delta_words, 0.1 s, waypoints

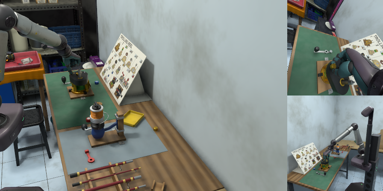R -387 665 1475, 1 100 1, 23 -1 97, 3, tips 7 34 124, 23 59 127, 6 44 69, -10 41 63, -21 41 57. Base. Camera 794, 1 48 88, 100 -3 0

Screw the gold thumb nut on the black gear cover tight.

R right 0 tipaway 0 close 3t512512496i495489495m500500499r500500499l500500500 B500500500
